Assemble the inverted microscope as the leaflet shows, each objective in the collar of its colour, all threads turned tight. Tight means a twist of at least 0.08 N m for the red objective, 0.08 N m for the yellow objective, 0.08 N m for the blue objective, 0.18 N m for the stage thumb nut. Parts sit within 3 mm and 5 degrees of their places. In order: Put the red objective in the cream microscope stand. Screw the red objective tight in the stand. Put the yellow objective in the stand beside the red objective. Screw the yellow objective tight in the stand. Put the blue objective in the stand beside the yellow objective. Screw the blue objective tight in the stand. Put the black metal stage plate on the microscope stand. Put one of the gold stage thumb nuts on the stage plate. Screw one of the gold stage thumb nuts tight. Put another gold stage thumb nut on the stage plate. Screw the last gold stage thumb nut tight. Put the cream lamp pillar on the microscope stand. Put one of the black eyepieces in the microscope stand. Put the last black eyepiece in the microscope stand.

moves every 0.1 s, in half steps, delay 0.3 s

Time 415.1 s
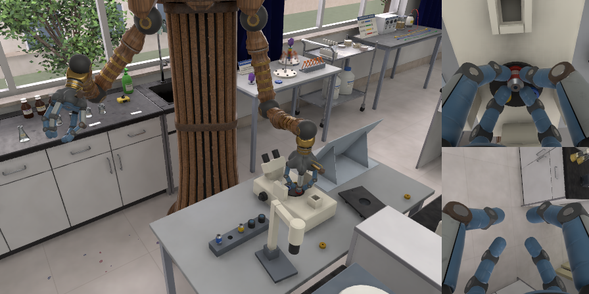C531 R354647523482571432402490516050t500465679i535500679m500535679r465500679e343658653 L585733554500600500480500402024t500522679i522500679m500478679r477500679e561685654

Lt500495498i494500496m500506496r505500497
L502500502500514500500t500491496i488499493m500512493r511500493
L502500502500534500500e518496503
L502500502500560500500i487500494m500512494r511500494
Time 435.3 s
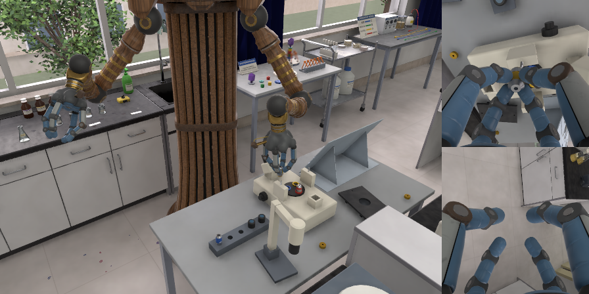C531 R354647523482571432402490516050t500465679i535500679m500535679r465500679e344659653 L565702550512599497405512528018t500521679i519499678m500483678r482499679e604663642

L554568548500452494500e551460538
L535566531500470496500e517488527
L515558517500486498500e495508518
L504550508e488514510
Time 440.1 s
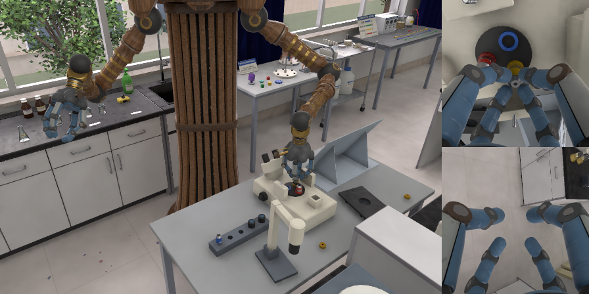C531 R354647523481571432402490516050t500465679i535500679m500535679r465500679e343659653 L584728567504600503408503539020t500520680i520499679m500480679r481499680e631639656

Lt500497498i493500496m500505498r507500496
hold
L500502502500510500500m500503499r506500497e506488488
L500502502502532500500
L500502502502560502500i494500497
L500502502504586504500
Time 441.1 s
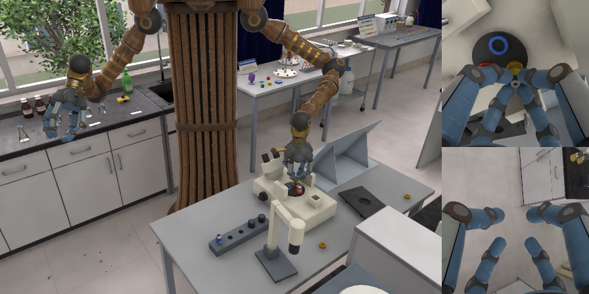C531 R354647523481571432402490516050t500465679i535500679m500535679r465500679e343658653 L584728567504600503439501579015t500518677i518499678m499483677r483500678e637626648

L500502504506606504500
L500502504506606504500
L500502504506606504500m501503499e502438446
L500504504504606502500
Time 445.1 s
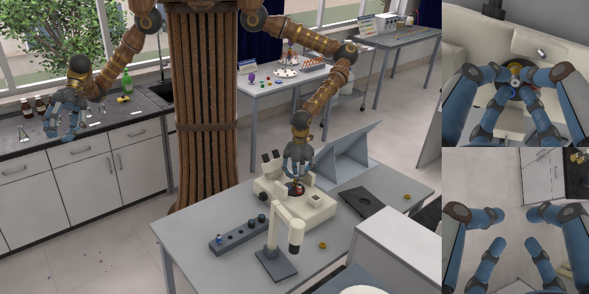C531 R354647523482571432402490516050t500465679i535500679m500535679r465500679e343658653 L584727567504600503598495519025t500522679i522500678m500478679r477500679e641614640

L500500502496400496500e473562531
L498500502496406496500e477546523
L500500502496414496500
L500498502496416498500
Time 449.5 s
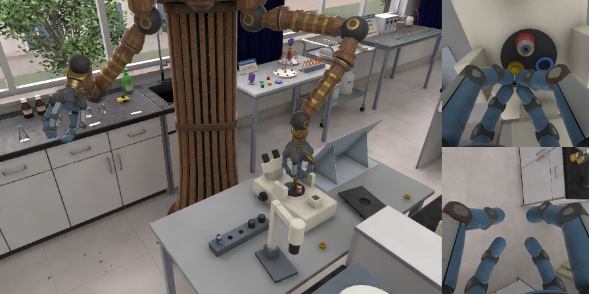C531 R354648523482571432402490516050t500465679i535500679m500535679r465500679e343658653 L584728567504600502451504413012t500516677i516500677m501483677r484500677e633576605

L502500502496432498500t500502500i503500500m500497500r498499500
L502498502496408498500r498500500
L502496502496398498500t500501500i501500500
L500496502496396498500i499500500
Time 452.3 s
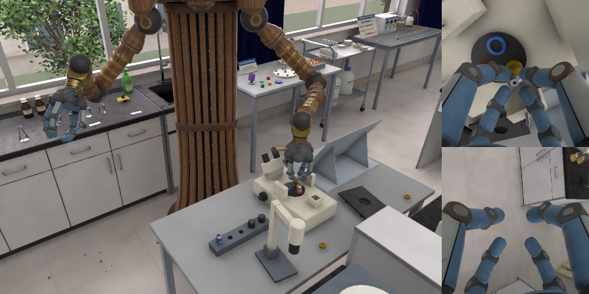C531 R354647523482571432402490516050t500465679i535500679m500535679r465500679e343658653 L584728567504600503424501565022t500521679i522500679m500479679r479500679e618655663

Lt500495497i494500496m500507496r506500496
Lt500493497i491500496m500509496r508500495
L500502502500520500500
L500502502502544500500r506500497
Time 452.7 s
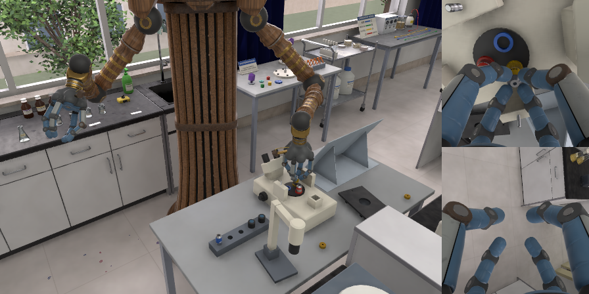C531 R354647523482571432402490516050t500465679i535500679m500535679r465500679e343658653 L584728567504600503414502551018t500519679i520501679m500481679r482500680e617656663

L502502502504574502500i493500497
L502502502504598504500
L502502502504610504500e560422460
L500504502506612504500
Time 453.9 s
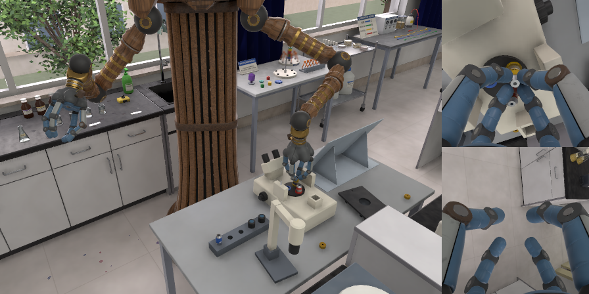C531 R354647523481571432402490516050t500465679i535500679m500535679r465500679e344658653 L584728567505600502565495576015t500517678i519500678m499482679r483500678e639621644

L502504504506610504500e502432442
L502504506506608504500
L502504506506608502500
L502504504506606502500
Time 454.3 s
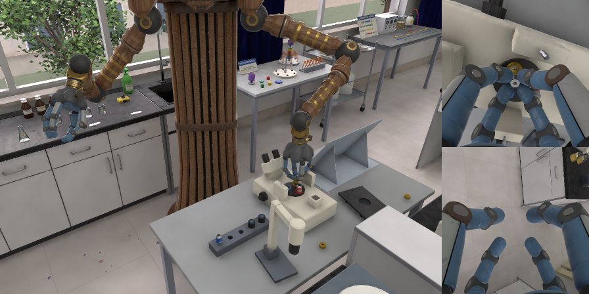C531 R354647523481571432402490516050t500465679i535500679m500535679r465500679e344658653 L584728567505600502600495502015t500517678i519501679m500482679r484500678e641607634

L502504504506606502500
L502504504506606504500
L504504504506606504500e478444443
L504504504506608502500
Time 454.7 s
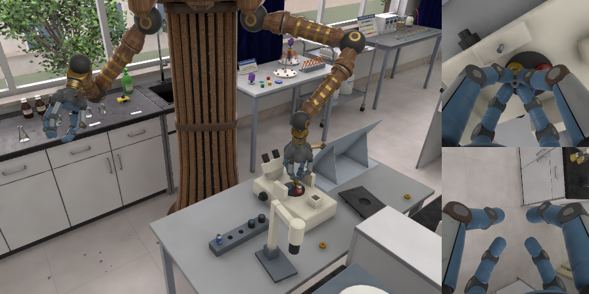C531 R354647523481571432402490516050t500465679i535500679m500535679r465500679e343658653 L584728567504600502571498430015t500517678i518501678m500482678r484500678e641593622

L502504504504608502500
L502504504504606502500
L504504504506598502500t500498499i496501498m500504498r503500499e474470457
L504504504506580502500t500499500i499500500m500501500r501500500e489490482
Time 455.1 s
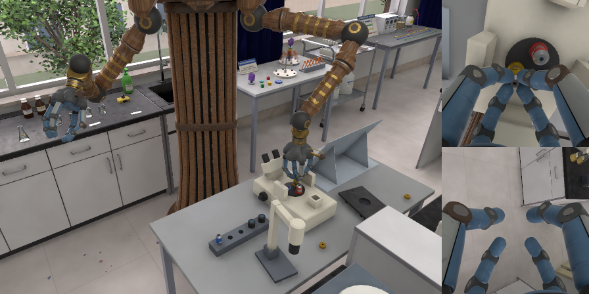C531 R354647523481571432402490516050t500465679i535500679m500535679r465500679e343658653 L584728567504600503490503401014t500517678i518501678m501483678r484500678e635579608

L504504504502546502500t500501500i501500500m500499500r499500500
L504502504500498500500t500502500i502500500m500498500r499500500e508516512
L504500504498454498500t500503500i503500500m500497500r498500500e515528525
L502500502496422498500t500503500i503500500m500497500r497500500
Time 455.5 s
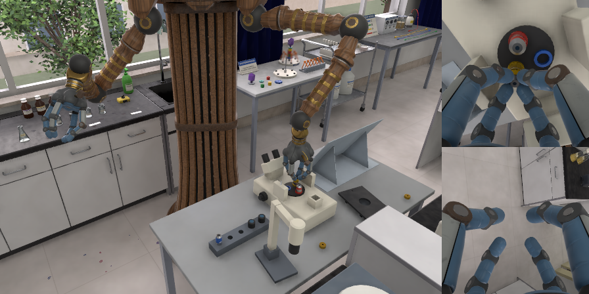C531 R354648523482571432402490516050t500465679i535500679m500535679r465500679e343659653 L584728567504600503432505426015t500517678i518500678m501483678r483500678e632575604

L502498502496404498500
L500496502496396498500r497501500
L500496502496396498500m500499500r499500500
L500496502494398496500t500501500m500499500r499500500
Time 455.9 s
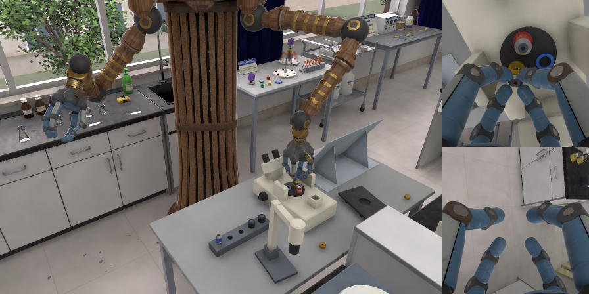C531 R354647523482571432402490516050t500465679i535500679m500535679r465500679e344658653 L584728567504600503458504409020t500520679i520500678m501480678r481499678e636580609

L500498502494398496500i501500500r499500500
L498500502496396496500i502499501m499499501e508554540
L498500502496396498500
L498500502494396498500t500501500
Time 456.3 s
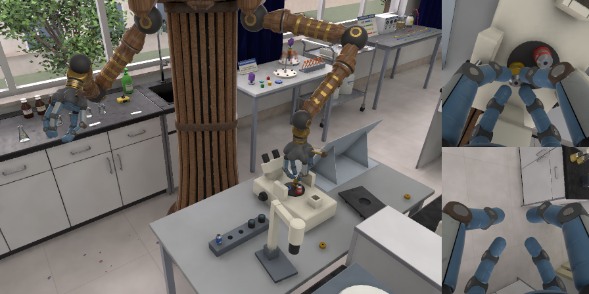C531 R354647523482571432402490516050t500465679i535500679m500535679r465500679e344658653 L585727567504600503535501406022t500521678i521501678m501479678r479500678e640590621

L500500502494394496500m500499500
L500500502496392496500r499500501
L500500502496392496500e490564542
L498500502494392496500
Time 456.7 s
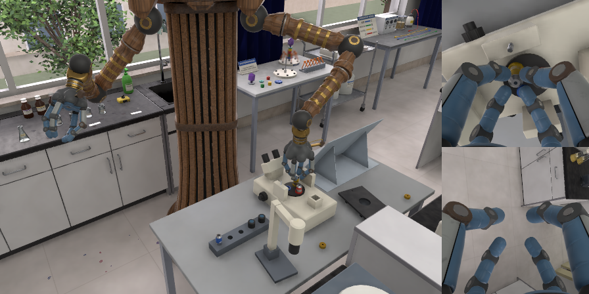C531 R354647523482571432402490516050t500465679i535500679m500535679r465500679e343658653 L584727567504600503591498459024t500522678i523500679m500478679r478500678e642603632

L498500502494392496500
L500500502496392496500
L500500502496392496500
L500500502494402496500e471562535
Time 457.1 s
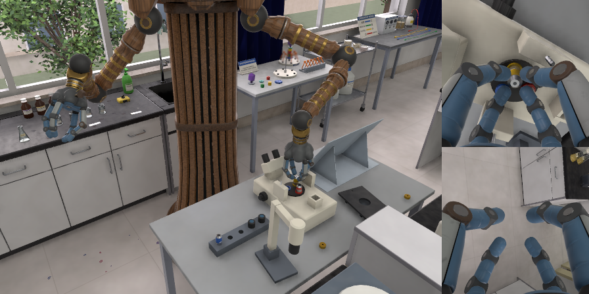C531 R354647523482571432402490516050t500465679i535500679m500535679r465500679e343658653 L585727567504600503592495539026t500523678i523500679m500477679r477500679e640617642

L500500502494412498500e479540521
L500498502496412498500
L500498502496404496500e463558527
L498500502496396496500
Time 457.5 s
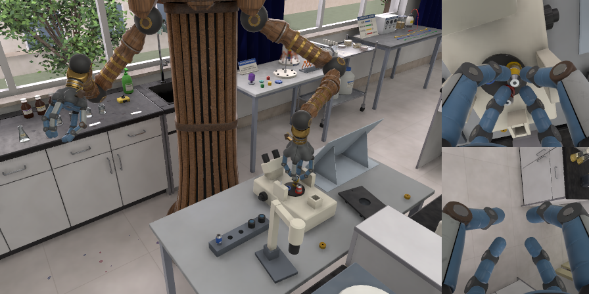C531 R354647523482571432402490516050t500465679i535500679m500535679r465500679e343658653 L585727567504600503536496593026t500523678i523500679m500477679r477500679e634632652

L498504502494392496500
L500506504494400496500t500496501i496500500m500505500r504501500e443570528
L500506502496422498500i495500500r505500500
L500504502498448498500t500495500i495500500m500506500r505500500
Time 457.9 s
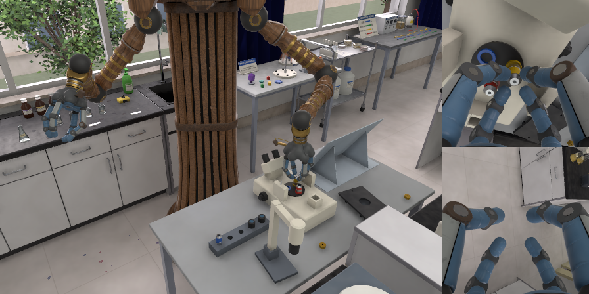C531 R354647523481571432402490516050t500465679i535500679m500535679r465500679e343658653 L584727567504600503464499593026t500523678i523500679m500477679r478499679e627644659

L500502502500474498500i500500499m500503500r506500500
Lt500497498i495499497m499505497r504501497
Lt500494497i491499495m499509495r508501495
hold
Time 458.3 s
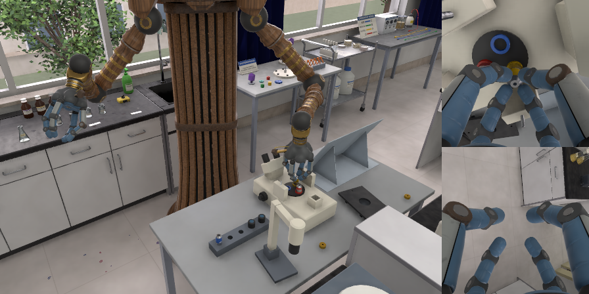C531 R354647523482571432402490516050t500465679i535500679m500535679r465500679e343658653 L584728567504600503416502554019t500519680i520500680m500481680r482500680e615657664

L500502502500510500500
L502502502500532500500m500507496r506500497
L502502502502558502500i492500497m501508496
L502502502504586502500e555438470
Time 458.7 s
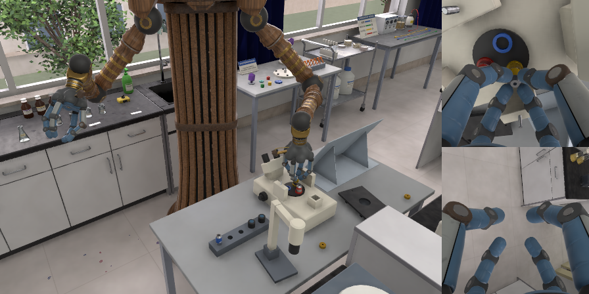C531 R354647523482571432402490516050t500465679i535500679m500535679r465500679e343658653 L584728567504600503415502553017t500518679i519500678m500482679r483500679e615657664

L502504502504604502500
L502504502504610504500
L502502504506612504500
L502504504506612504500e546420450
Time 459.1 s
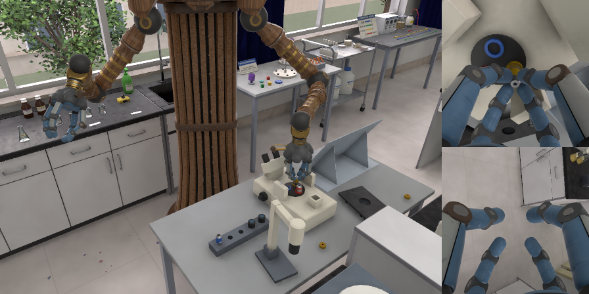C531 R354647523482571432402490516050t500465679i535500679m500535679r465500679e343658653 L584728567505600503443500582016t500518679i519500679m499482679r483500679e623649661

L500504502506612504500i492502496m502507496r506498497
L502504504506612504500
L502504504506612504500
L502504504506612504500
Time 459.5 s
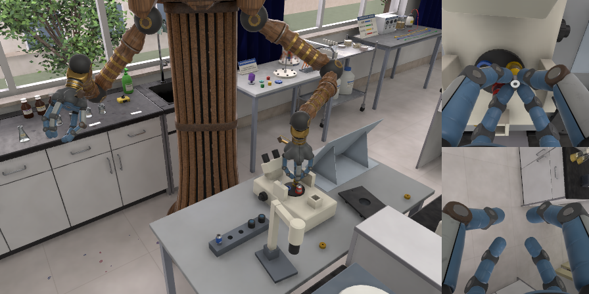C531 R354647523481571432402490516050t500465679i535500679m500535679r465500679e343658653 L584728567505600502522497598016t500518679i519499679m499482679r483501678e634633652

L500504504506612504500
L500504504506612504500e510428440
L502504504506612502500
L502504504506610502500
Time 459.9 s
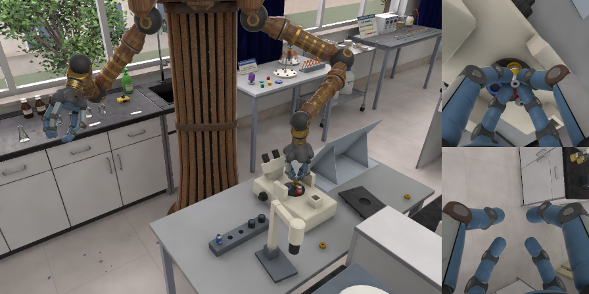C531 R354647523481571432402490516050t500465679i535500679m500535679r465500679e343658653 L584728567504600502591495540016t500517679i519500679m500482678r483500678e641613639

L502504504506610504500
L502504504506608504500
L502504506506606502500
L502504506506606502500
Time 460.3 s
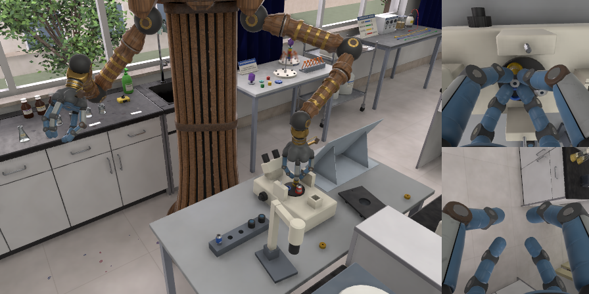C531 R354647523482571432402490516050t500465679i535500679m500535679r465500679e343658653 L584728567505600502592497460015t500517679i518501678m500482678r484500678e641599627

L502504504506602502500t500497498i495500497m501504498r503499498
L502504504504584502500t500499500i499500500m500501500r501500500e491484478
L502504504504558502500t500501500i501500500m500499500r499500500e504518512
L504502504502518498500t500502500i502500500m500498500r499500500e507540526
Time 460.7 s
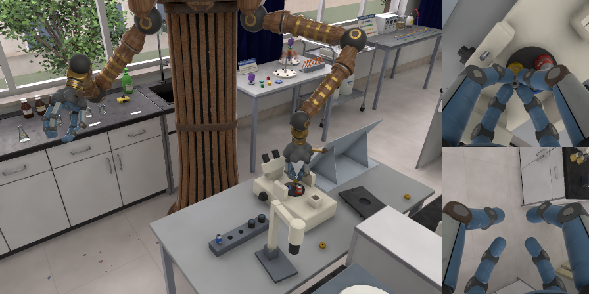C531 R354647523481571432402490516050t500465679i535500679m500535679r465500679e343658653 L584728567505600502536501407014t500517679i517501678m501483678r484500678e639587616

L502500504498484492500t500502500i503500500m500497500r498500500
L502498504496472490500t500503500i504500500m500496500r498499500
L500500502498472490500t500504500i504500501m500496501r496499500
L498506502500484488500r496500500
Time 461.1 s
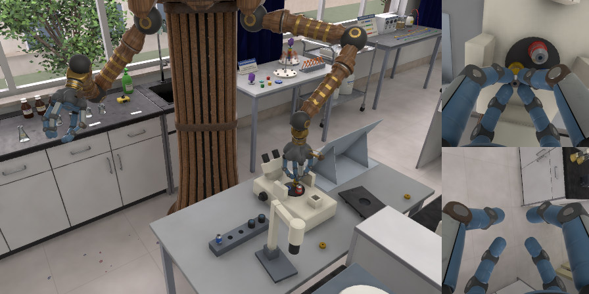C531 R354647523482571432402490516050t500465679i535500679m500535679r465500679e343658653 L584728567505600503505502400017t500519679i518501678m501482678r482500678e640591620

L496514502503496484500i502500500m500499500
L496516502503500484500
L496514500503500486500t500497500i497499500m499502500r502501500
L498508502t500495500i496499501m499503501r504501501
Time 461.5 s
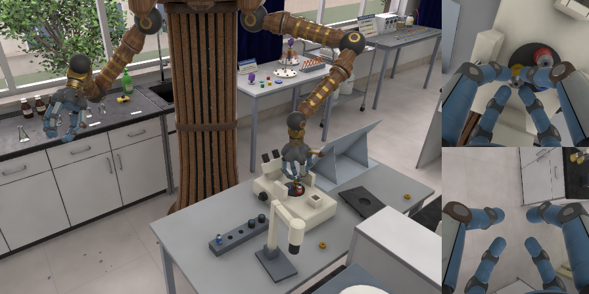C531 R354647523481571432402490516050t500465679i535500679m500535679r465500679e343658653 L585728567512599503523500403025t500523679i522501679m501478678r478499678e639595619

Lt500495500
L500500502t500500499i500500499m500505500r502500500
Lt500497498i495500497m500504498r504500497
Lt500494496i491500495m500507495r508500495
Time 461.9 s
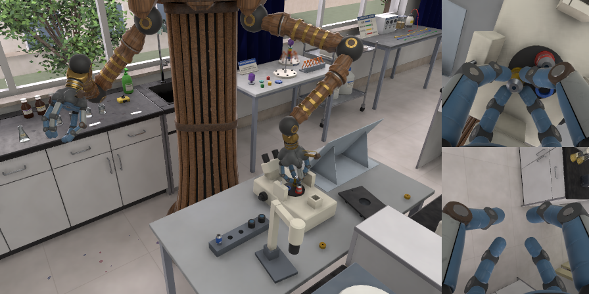C531 R354647523482571432402490516050t500465679i535500679m500535679r465500679e343658653 L584732567521598505524500403022t500520679i521500679m500479679r478500679e635598613

Lt500491496i487500494m500511494r512500494
L500498502500504500500t500489495i485500492m500514492r515500492
L500498504500520500500t500485492i479500488m500521488r521500488e500506504
L500498504500536498500i478500487m500522487r522500487e505518518
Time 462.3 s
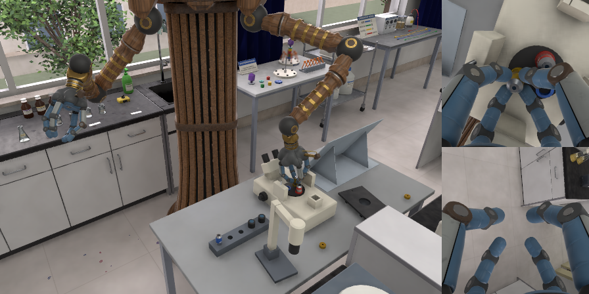C531 R354647523482571432402490516050t500465679i535500679m500535679r465500679e343658653 L584732567521598505524500403020t500520679i520500679m500480679r479500679e635598613

L500498504500542498500i478501487
L500498504500542500500t500485491r522499487e502492500
L498498504500542500500i479502487m502521487e507504516
L500498504500542500500e507504516
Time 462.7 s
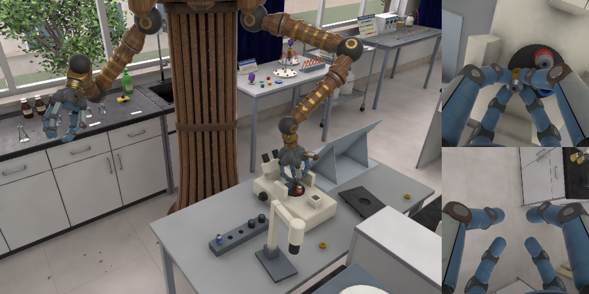C531 R354647523482571432402490516050t500465679i535500679m500535679r465500679e343658653 L584732567522597501505500400018t500519678i519499678m499481678r480501678e636599615

L500498506500542500500i479504487m504521487r522497487e507500514
L500498506498538500500e509506522
L498498504498522500500i479505488r522495487e505512518
L498498504500508500500
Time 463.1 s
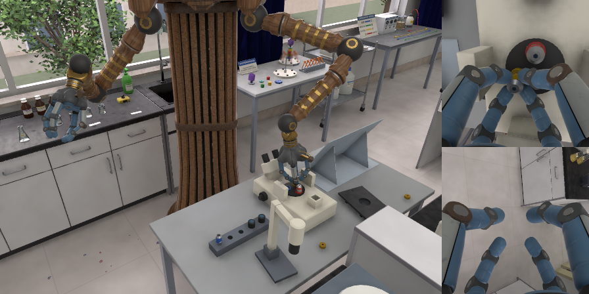C531 R354647523482571432402490516050t500465679i535500679m500535679r465500679e343658653 L584732567522598495478500403017t500519678i518498678m497482678r480502678e637599618

Li479506488m506520488r522494487
hold
Lt500489494i485504492m504514492r516496491
L498496502t500497499i495501498m501504498r505499498
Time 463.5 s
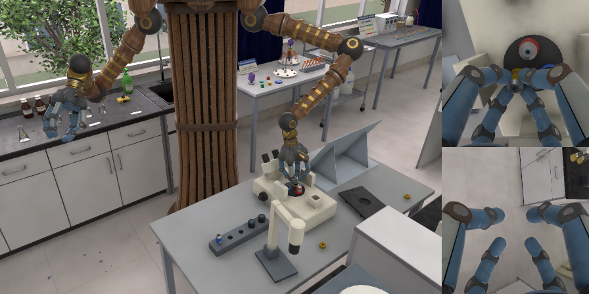C531 R354647523481571432402490516050t500465679i535500679m500535679r465500679e343658653 L584732567520598491460499408017t500519678i518498678m498482677r480503678e639600621

Lt500501500i501500500m499500500r499500500
Lt500501500m500499500r499500500
Lt500502499i501500499m500499499r498500499
L500498502t500502499i501500499m500498499r498500499
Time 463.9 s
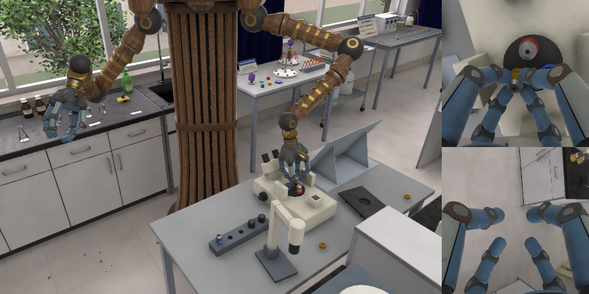C531 R354647523481571432402490516050t500465679i535500679m500535679r465500679e343658653 L584732567520598491460500408021t500521679i520498679m498480678r479503679e639600621

Lt500503499i502500499m500497499r497500500
Lt500502500m500498500r499500500
hold
L500496502i502501501m501499501r499499501
L500494502t500501501m502498501r499498501
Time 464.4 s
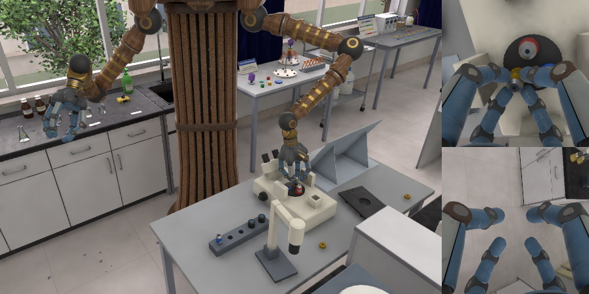C531 R354647523482571432402490516050t500465679i535500679m500535679r465500679e343658653 L584732567520598491460500408026t500524678i522498678m498478677r477503678e639600621

L500494502i502501501r499498501
L500488502
L500462502i501501500
L496438500498496500500t500503500i504501500m500496501r497500500e510466506
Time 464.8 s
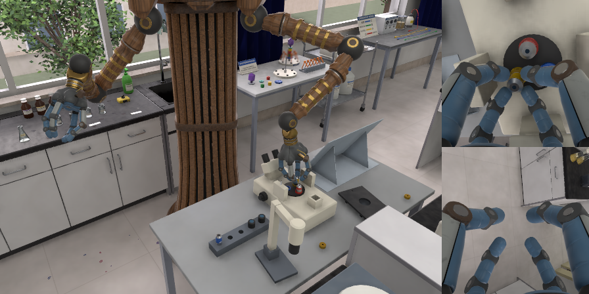C531 R354647523481571432402490516050t500465679i535500679m500535679r465500679e343658653 L584731567520598491460500408028t500524678i524499678m499476678r476502679e639600621

L480426487490478506500t500505500i505501500m500494501r495500500
L461426470480458511500i505500500
L442430454471440519500
L428438441467426527500
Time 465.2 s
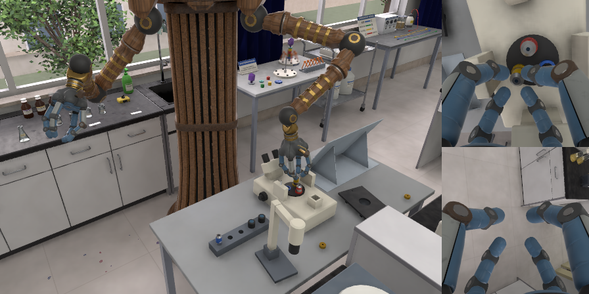C531 R354647523481571432402490516050t500465679i535500679m500535679r465500679e344658653 L583721567520597490463498407033t500527679i527500679m500474679r474500679e641594624

L423456435467418533500e481610533
L421476435469416535500e465632529
L420492437472418537500
L422500437476420539500
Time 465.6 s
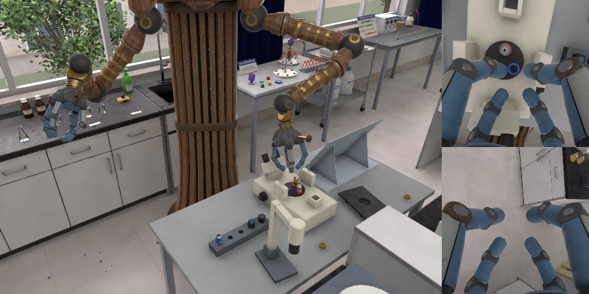C531 R354647523482571432402490516050t500465679i535500679m500535679r465500679e343658653 L570707555512597477512475404040t500530679i530500679m500470679r470500679e640608631

L424512437484422539500
L424524437490424538500
L424532437496424538500
L423534435500422538500
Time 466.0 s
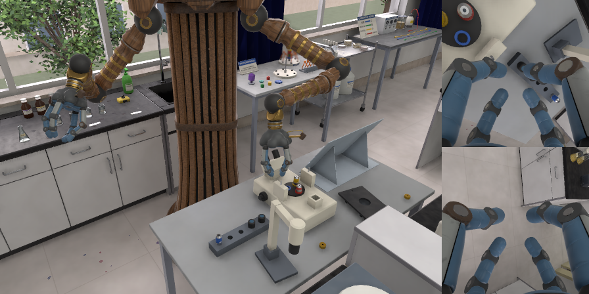C531 R354647523481571432402490516050t500465679i535500679m500535679r465500679e343658653 L555705542504594466565471430040t500530679i530500679m500470679r470500679e631630634

L421536435507420536500
L424536439511422532500
L428534443513426531500
L430534445515428527500e417516433
